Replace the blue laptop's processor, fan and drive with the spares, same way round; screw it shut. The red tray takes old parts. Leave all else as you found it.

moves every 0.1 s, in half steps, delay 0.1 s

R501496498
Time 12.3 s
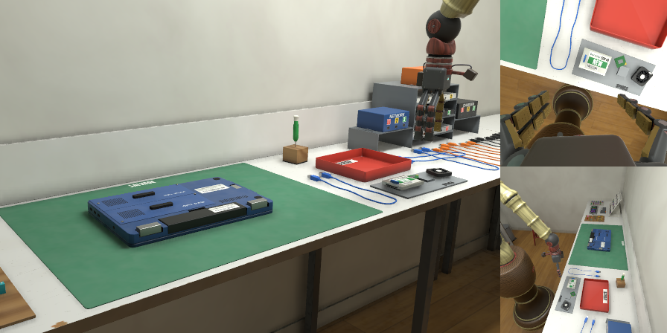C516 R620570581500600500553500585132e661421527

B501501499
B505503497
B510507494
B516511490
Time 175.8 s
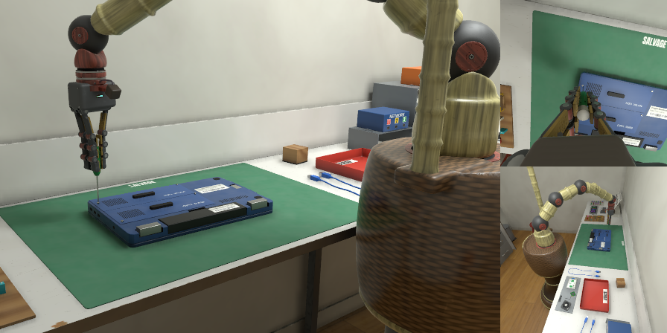C516 R415579532500600500554500584013e509464516

R504506499500378498500
R506506499500378498500
R506506499500376498500
R506506499498376500500
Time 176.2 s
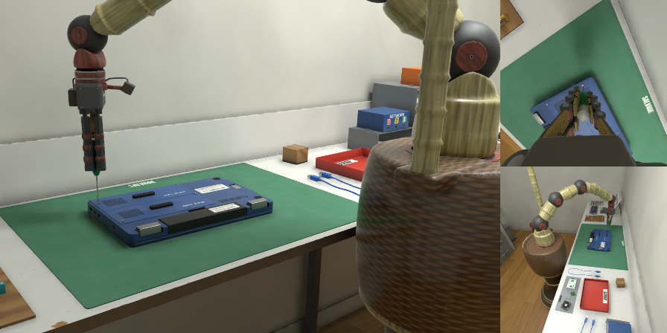C516 R414578531500600500471500596013e509464516

R506506499500376498500
R505506497500376498500
R505506497502376500500
R507506496500376500500
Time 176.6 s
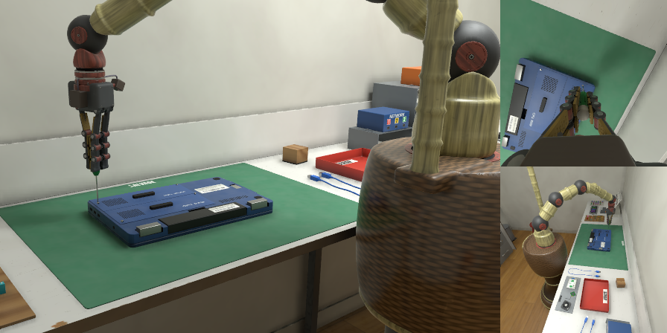C516 R414578531500600500408500539013e509464516

R508506498500376500500
R508506498500376498500
R508506498500376498500
R508506498500378500500
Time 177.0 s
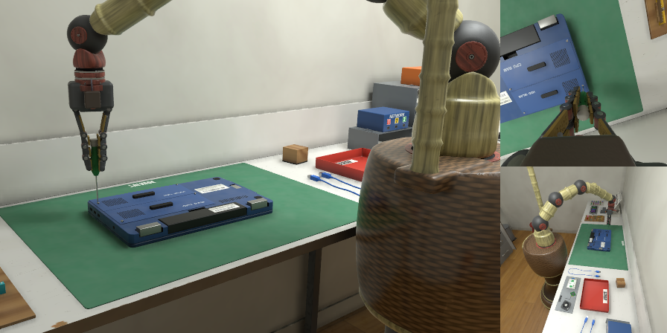C516 R414578531500600500411499455013e509464516

R508506498500386500500
R506500499500424500500
R504492499500474500500
R504492499500536500500
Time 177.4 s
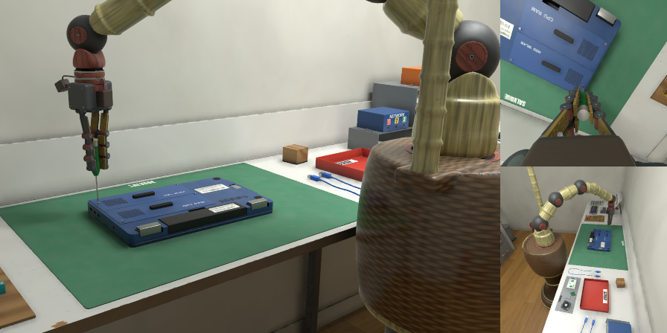C516 R414578531500600500464500407013e509464516

R504492499502584500500
R504494501502606500500
R502494501500610500500
R502496501500612500500
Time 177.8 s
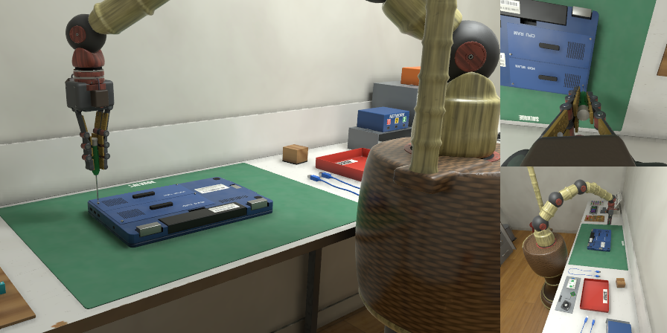C516 R414578531500600500426500433013e509464516

R504496501500612500500
R504496501502612500500
R504496501502612500500
R504496501500610500500
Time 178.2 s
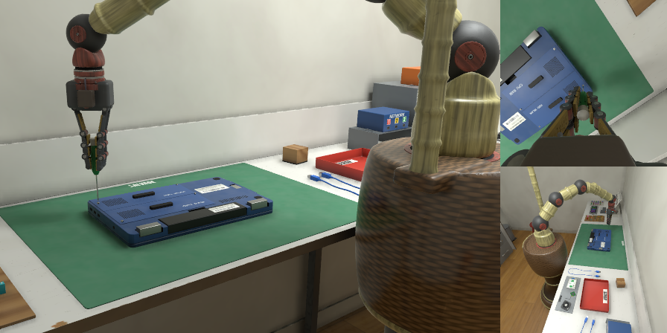C516 R414578531500600500400500507013e509464516

R504496501500610500500
R504496501500612500500
R506496499502612500500
R506496499502612500500
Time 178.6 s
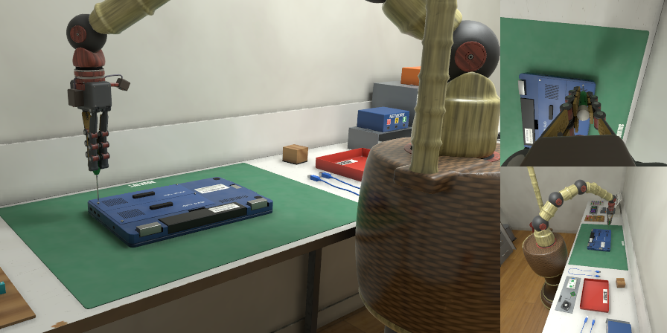C516 R414578531500600500435500576013e509464516

R506496499500610500500
R504496501500610502500
R504498501500604502500
R506502499500568500500
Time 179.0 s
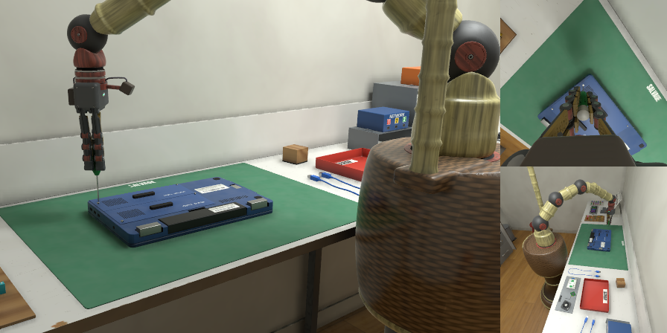C516 R415578531500600500509500600013e509463516

R506508499
R506506499500504500500
hold
hold
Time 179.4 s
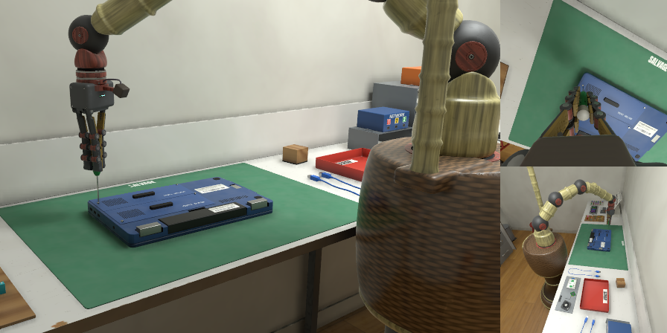C516 R415578531500600500539500592013e509464516

hold
R504506499500454500500
R504506499500410500500
R504506499500390500500
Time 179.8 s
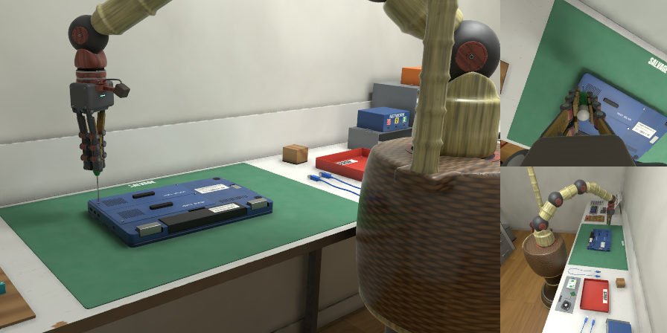C516 R415578531500600500529500596013e509464516

R504506499500388500500
R504506499500386500500
R504506499500386500500
R504506499500386500500
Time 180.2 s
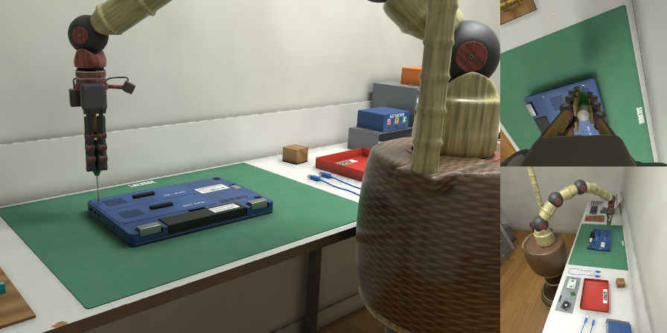C516 R415578531500600500453500588013e509464516

R504506499500386500500
R503506497500386500500
R503506497500386500500
R505506497500386500500
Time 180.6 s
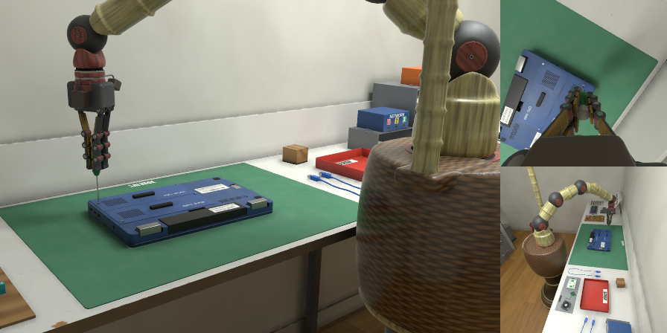C516 R414578531500600499404500527013e509465516

R506506499500386500500
R506506499500386502500
R506506499498386500500
R506506499498386500500
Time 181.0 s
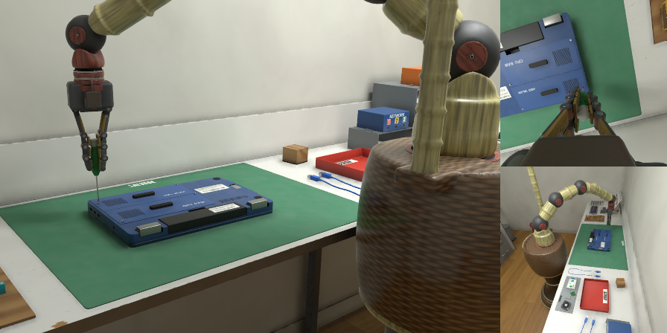C516 R414578531500600500413500450013e509465516

R508506498500392500500
R508506498500430502500
hold
R506506499500494500500
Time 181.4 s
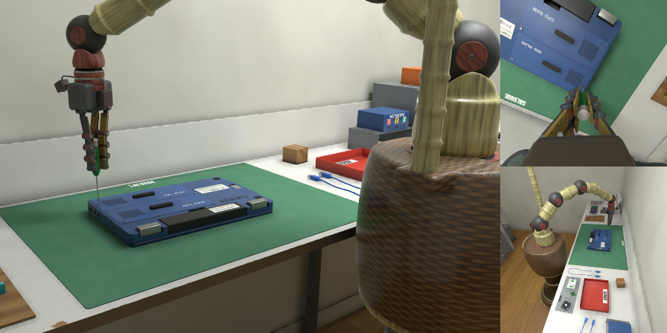C516 R414578531500600500464500407013e509464516

hold
hold
R506490499
R507474503500504500500
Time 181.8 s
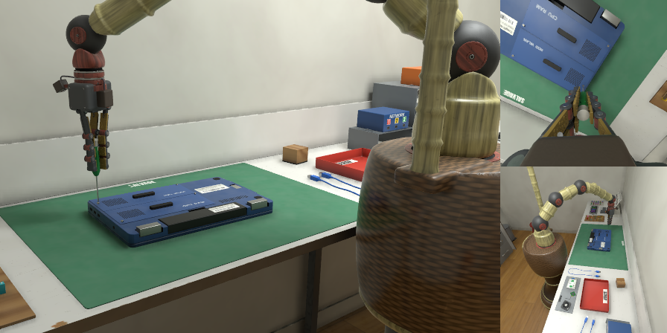C516 R414578531500600500466500406013e509464516

R515458511500536500500
R527454520500570500500
R533464525500596500500
R532478523500608500500
